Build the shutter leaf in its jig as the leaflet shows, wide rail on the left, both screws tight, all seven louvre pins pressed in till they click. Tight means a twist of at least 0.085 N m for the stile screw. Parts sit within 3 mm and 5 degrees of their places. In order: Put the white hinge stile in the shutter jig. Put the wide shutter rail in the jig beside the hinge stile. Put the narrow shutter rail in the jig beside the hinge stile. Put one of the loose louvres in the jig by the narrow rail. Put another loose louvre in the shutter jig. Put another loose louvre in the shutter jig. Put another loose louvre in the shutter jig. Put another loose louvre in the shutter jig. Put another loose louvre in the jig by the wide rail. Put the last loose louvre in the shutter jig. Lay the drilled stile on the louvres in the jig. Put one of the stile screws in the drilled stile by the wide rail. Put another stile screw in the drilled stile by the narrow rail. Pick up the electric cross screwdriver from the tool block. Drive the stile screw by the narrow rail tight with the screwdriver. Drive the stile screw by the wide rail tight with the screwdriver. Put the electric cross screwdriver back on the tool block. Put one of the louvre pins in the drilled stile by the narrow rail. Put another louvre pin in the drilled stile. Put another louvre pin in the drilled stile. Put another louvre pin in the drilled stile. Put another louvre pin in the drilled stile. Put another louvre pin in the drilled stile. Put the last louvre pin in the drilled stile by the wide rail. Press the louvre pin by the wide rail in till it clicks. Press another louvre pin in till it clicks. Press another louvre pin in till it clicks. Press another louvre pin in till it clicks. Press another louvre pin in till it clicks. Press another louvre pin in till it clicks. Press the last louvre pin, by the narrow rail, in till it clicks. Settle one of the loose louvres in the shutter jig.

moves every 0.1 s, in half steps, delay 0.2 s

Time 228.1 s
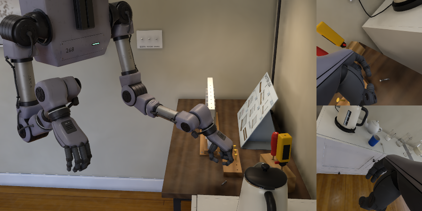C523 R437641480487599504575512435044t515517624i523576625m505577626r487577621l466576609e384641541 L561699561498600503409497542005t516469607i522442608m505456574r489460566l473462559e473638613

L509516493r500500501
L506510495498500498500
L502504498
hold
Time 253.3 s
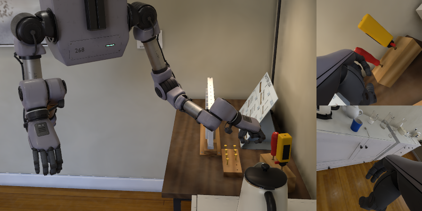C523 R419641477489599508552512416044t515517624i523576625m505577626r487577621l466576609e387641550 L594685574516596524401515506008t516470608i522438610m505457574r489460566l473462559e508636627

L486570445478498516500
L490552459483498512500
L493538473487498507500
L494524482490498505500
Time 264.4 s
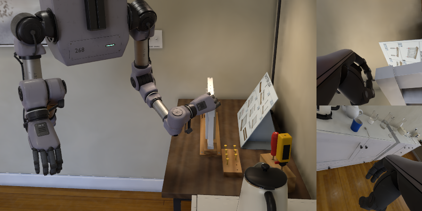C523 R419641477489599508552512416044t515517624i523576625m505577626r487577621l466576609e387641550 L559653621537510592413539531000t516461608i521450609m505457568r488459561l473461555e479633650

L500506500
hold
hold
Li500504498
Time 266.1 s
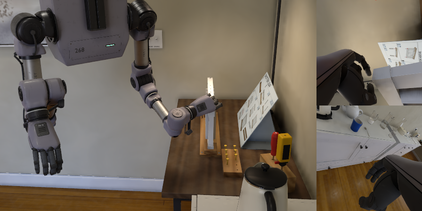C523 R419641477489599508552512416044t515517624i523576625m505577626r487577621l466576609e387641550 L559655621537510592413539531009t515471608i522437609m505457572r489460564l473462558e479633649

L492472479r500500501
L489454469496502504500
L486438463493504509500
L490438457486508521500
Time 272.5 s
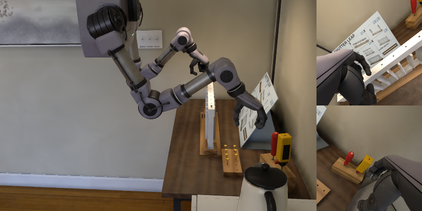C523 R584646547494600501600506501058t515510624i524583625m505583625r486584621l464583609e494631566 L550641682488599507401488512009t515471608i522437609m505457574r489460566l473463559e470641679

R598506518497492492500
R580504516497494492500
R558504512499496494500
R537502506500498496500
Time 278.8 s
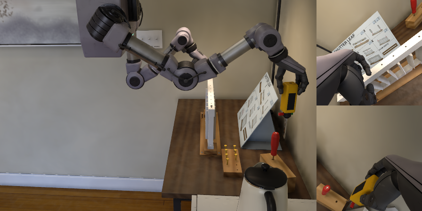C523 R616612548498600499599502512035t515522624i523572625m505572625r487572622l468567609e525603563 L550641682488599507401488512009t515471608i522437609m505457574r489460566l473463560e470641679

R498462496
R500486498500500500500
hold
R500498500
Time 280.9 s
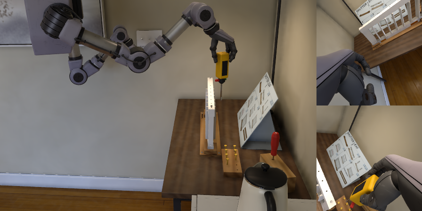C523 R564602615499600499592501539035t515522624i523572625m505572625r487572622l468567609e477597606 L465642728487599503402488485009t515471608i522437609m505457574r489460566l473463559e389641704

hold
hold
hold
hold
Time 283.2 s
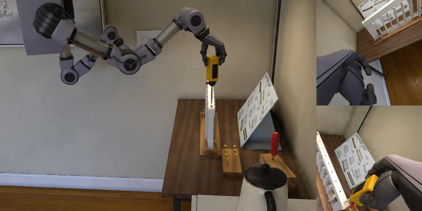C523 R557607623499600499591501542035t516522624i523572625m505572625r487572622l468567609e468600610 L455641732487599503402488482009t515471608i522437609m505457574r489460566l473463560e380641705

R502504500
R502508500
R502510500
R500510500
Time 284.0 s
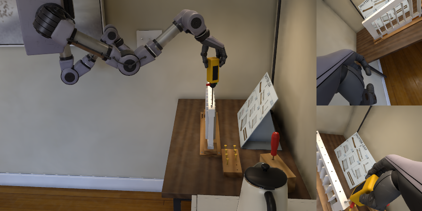C523 R558609623500600499591501542035t516522624i523572625m505572625r487571621l468567609e468601610 L455641732487599503402488482009t515471608i522437609m505457574r489460566l473463560e380641705

hold
hold
R498510500
hold
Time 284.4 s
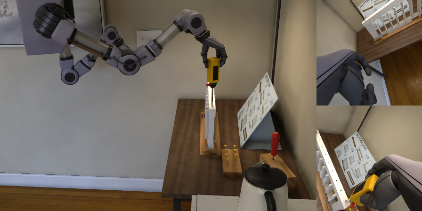C523 R558610623499600499591501542035t515522624i523572625m505572625r487572621l468567609e468601610 L455641732487599503402488482009t515471608i522437609m505457574r489460566l473463560e380641705

hold
R498512498
R498514498
hold
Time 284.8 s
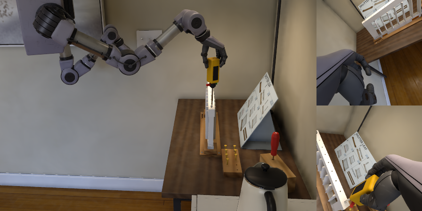C523 R558610623499600499591501542035t515522624i523572625m505572625r487572621l468567609e468601610 L455641732487599503402488482009t515471608i522437609m505457574r489460566l473463560e380641705

R496514500
R496516500
hold
hold
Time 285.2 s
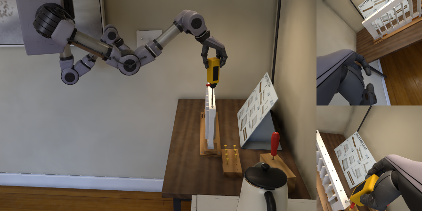C523 R558610623499600499591501542035t515522624i523572625m505572625r487572621l468567609e468601610 L455641732487599503402488482009t515471608i522437609m505457574r489460566l473463560e380641705

hold
hold
R496516498
hold
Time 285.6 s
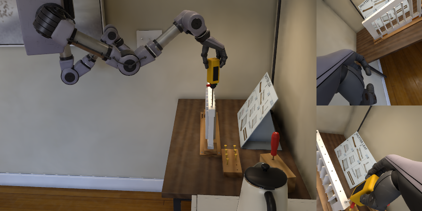C523 R558610623499600499591501542035t515522624i523572625m505572625r487572621l468567609e467601610 L455641732487599503402488482009t515471608i522437609m505457574r489460566l473463560e380641705

hold
hold
R498516500
hold
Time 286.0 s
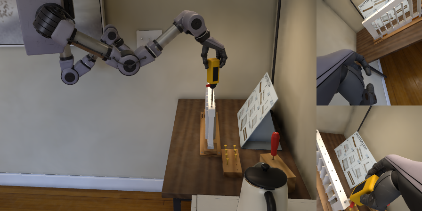C523 R558611623499600499591501542035t515522624i523572625m505572625r487572621l468567609e467602610 L455641732487599503402488482009t515471608i522437609m505457574r489460566l473463560e380641705

hold
hold
R496516498
hold
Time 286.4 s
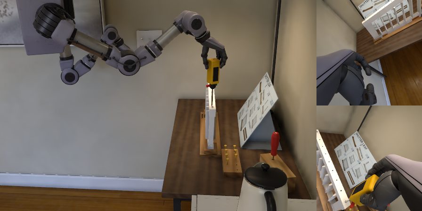C523 R558611623499600499591501542035t515522624i523572625m505572625r487572621l468567609e467602610 L455641732487599503402488482009t515471608i522437609m505457574r489460566l473463560e380641705

hold
hold
R496516500
hold
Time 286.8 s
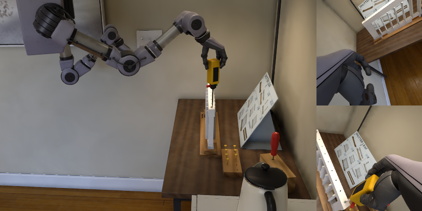C523 R558611623499600499591501542035t515522624i523572625m505572625r487572621l468567609e467602610 L455641732487599503402488482009t515471608i522437609m505457574r489460566l473463560e380641705

hold
hold
hold
hold
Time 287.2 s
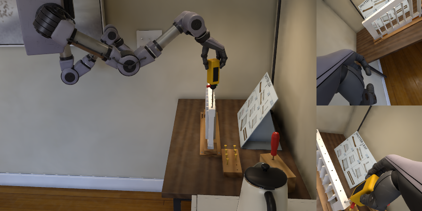C523 R558611623499600499591501541035t515522624i523572625m505572625r487572621l468567609e467602610 L455641732487599503402488482009t515471608i522437609m505457574r489460566l473463560e380641705

hold
Rt507548477
R496518500
hold
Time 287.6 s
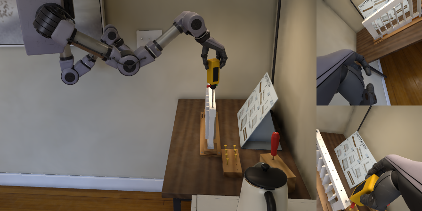C523 R558611623499600499591501541035t515522624i523572625m505572625r487572621l468567609e467602610 L455641732487599503402488482009t515471608i522437609m505457574r489460566l473463560e380641705

hold
hold
hold
R498512498
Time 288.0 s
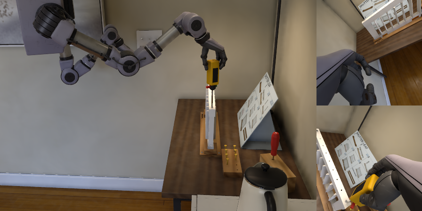C523 R558612623499600498591502542035t516522624i523572625m505572625r487572621l468567609e467602610 L455641732487599503402488482009t515471608i522437609m505457574r489460566l473463560e380641705

R498514498
hold
hold
hold
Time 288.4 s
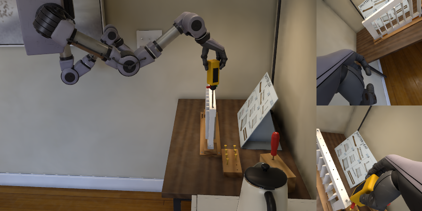C523 R558612623499600498591501542035t516522624i523572625m505572625r487572621l468567609e467602610 L455641732487599503402488482009t515471608i522437609m505457574r489460566l473463560e380641705

hold
hold
hold
R496514500
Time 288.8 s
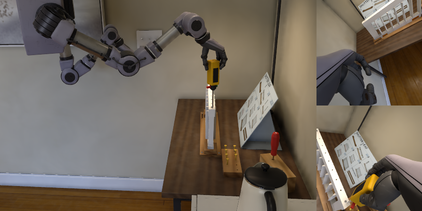C523 R558612623499600498591501542035t516522624i523572625m505572625r487572621l468567609e467602610 L455641732487599503402488482009t515471608i522437609m505457574r489460566l473463560e380641705

R496516500
hold
hold
R496518500
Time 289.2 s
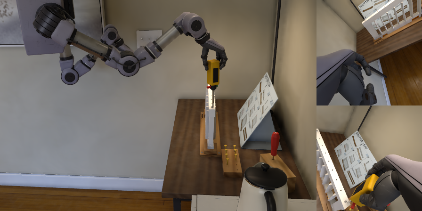C523 R558612623499600498591501542035t516522624i523572625m505572625r487572621l468567609e467602610 L455641732487599503402488482009t515471608i522437609m505457574r489460566l473463560e380641705

hold
hold
hold
Rt505548477i498472490m500485496r500494499
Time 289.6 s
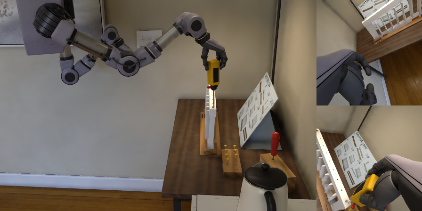C523 R558612623500600498591501542035t516522624i523572626m505572625r487571621l468567609e467602610 L455641732487599503402488482009t515471608i522437609m505457574r489460566l473463560e380641705

hold
hold
R498506502
R500508502
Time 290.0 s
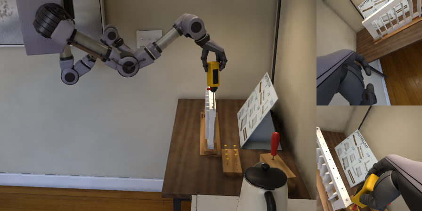C523 R558614622499600498591502542035t516522624i523572626m505572626r487572621l468567609e466603610 L455641732487599503402488482009t515471608i522437609m505457574r489460566l473463560e380641705

R500506502
R500508502
R502508502
R502508502
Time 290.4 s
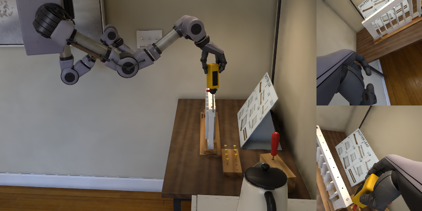C523 R557616622498600498591503541035t516522624i523572626m505572626r487572621l468567609e466604610 L455641732487599503402488482009t515471608i522437609m505457574r489460566l473463560e380641705

hold
hold
hold
hold
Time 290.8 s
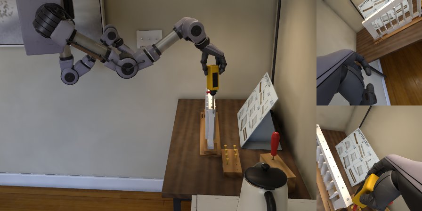C523 R557618622498600498591503541035t516522624i523572626m505572626r487572621l468567609e465604610 L455641732487599503402488482009t515471608i522437609m505457574r489460566l473463560e380641705

hold
R500500502
R500506502
R500512500
R500512500
R500510502
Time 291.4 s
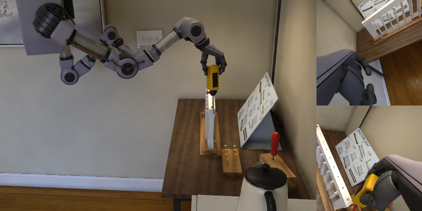C523 R557618622498600498591502541035t516522624i523572626m505572626r487572621l468567609e465605610 L455641732487599503402488482009t515471608i522437609m505457574r489460566l473463560e380641705

R500510502
R500510502
hold
hold
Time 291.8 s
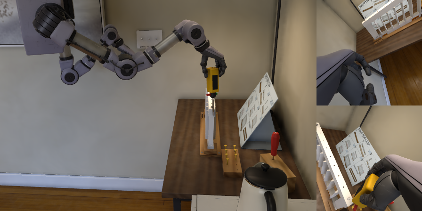C523 R557621622498600497591503541035t516522624i523572626m505572626r487572621l468567609e464606610 L455641732487599503402488482009t515471608i522437609m505457574r489460566l473463560e380641705

hold
R500500502
R500506502
R500510502
R500510502
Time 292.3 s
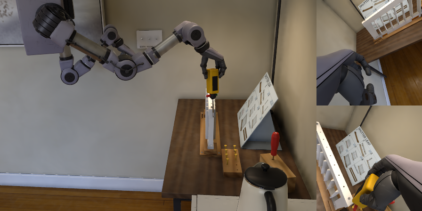C523 R557622622498600497591503541035t516522624i523572626m505572626r487572621l468567609e464606610 L455641732487599503402488482009t515471608i522437609m505457574r489460566l473463560e380641705

R502510502
R502510502
R500506502
R500504502
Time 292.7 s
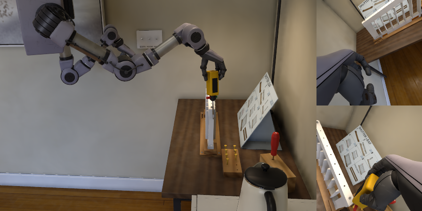C523 R557624622498600497591503541035t516522624i523572626m505572626r487572621l468567609e463607610 L455641732487599503402488482009t515471608i522437609m505457574r489460566l473463560e380641705

R500500502
hold
hold
R500500502
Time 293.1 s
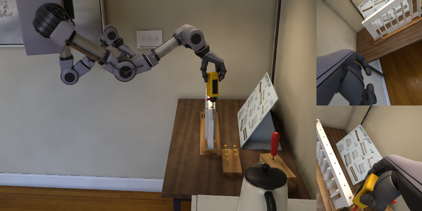C523 R557626622498600497591503541035t516522624i523572626m505572626r487572621l468567609e463608609 L455641732487599503402488482009t515471608i522437609m505457574r489460566l473463560e380641705

R500504502
R500510502
R500512502
R500510504t504547477r500495500
R500508504
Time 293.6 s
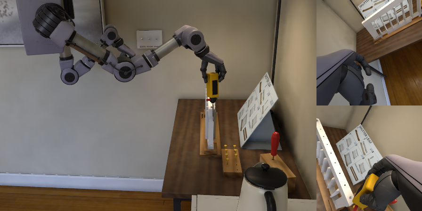C523 R557627622498600497591503541035t516522624i523572626m505572626r487572621l468567609e463608609 L455641732487599503402488482009t515471608i522437609m505457574r489460566l473463560e380641705

R500508504
hold
Rt507547478m500484495r500493499
hold
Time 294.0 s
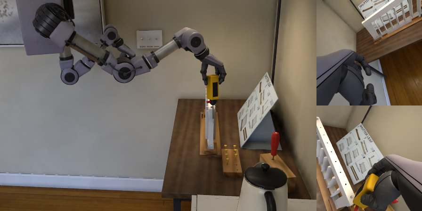C523 R557629622498600497591503541035t513522624i523572626m505573626r487573621l468567609e462609609 L455641732487599503402488482009t515471608i522437609m505457574r489460566l473463560e380641705

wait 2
R500494502
R500490502
R502488504t508547477m500484494r500493499
R502488504
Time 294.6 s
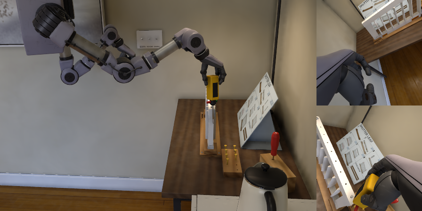C523 R557629622498600497591503541035t513522624i523572626m505573626r487573621l468567609e462609609 L455641732487599503402488482009t515471608i522437609m505457574r489460566l473463560e380641705

hold
hold
hold
hold
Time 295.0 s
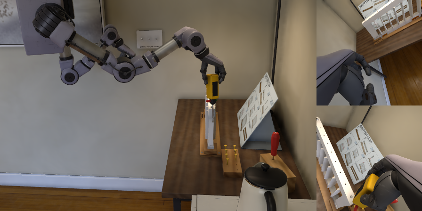C523 R557628622498600497591503541035t514522624i523572626m505573626r487573621l468567609e462609609 L455641732487599503402488482009t515471608i522437609m505457574r489460566l473463560e380641705

R502472504
R502450504506500497500
R502432504
R502430502t508547478r500493499
R502434504
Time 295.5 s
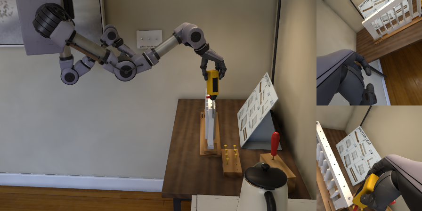C523 R557622622499600498591502541035t514522624i523572626m505573626r487573621l468567609e464607609 L455641732487599503402488482009t515471608i522437609m505457574r489460566l473463560e380641705

R502446502504498500500
R500460502
R502476498
R502486498
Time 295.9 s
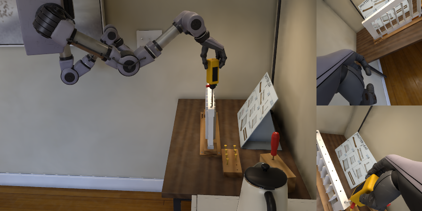C523 R557610623499600500591501542035t516522624i523573626m505572626r487572622l468567609e467602610 L455641732487599503402488482009t515471608i522437609m505457574r489460566l473463560e380641705

R500490500
R500494500
hold
hold
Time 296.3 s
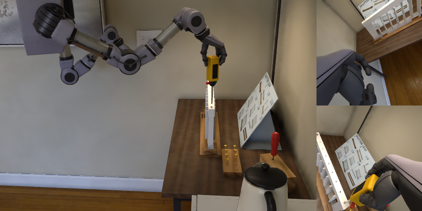C523 R557607623499600500591501542035t516522624i523573626m505572625r487572622l468567609e468600610 L455641732487599503402488482009t515471608i522437609m505457574r489460566l473463560e380641705

R502502500502500500500
R502508500
R500510500t505547478r500493498
R500510500500500502500
R502510500
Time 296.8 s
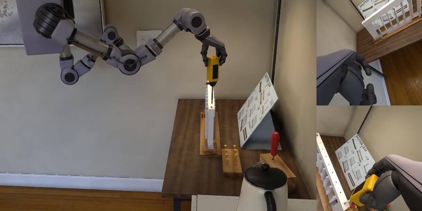C523 R558608623499600501591500542035t516522624i523573626m505572625r487572622l468567609e468601609 L455641732487599503402488482009t515471608i522437609m505457574r489460566l473463560e380641705

R502510498
hold
hold
hold
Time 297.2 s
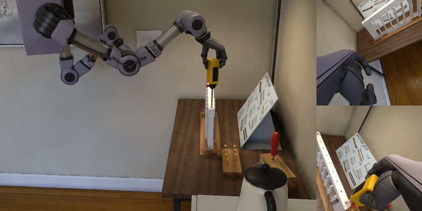C523 R558611623498600502591501542035t516522624i523572626m505572625r487572621l468567609e468602609 L455641732487599503402488482009t515471608i522437609m505457574r489460566l473463560e380641705

hold
R500500500
R500506500
R500512502
R500516500
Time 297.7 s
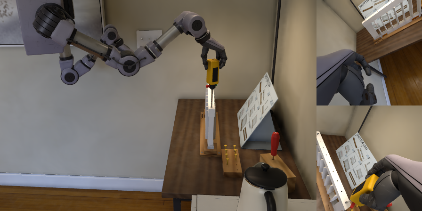C523 R558611623498600502591501542035t516522624i523572626m505572625r487572621l468567609e468602609 L455641732487599503402488482009t515471608i522437609m505457574r489460566l473463560e380641705

R498516500
hold
R496516500
hold
